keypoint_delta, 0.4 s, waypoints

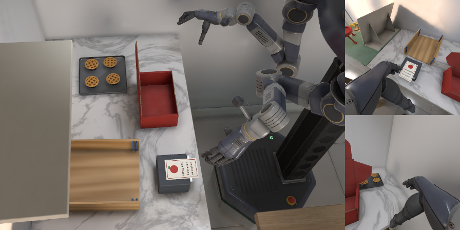R 143 1138 1134, -50 85 -16, -74 -32 60, 96, tips 15 -12 123, 21 106 124, 4 106 125, -13 107 122, -28 104 102. L 211 1105 607, -27 84 46, 60 -23 77, 96, tips 15 12 123, 21 -106 124, 4 -106 125, -13 -107 122, -28 -104 102. Base. Camera 1321, 5 84 54, 100 -6 0

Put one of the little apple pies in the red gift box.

R500500499500500501500499501 L500500499500500501500500501 B564420562
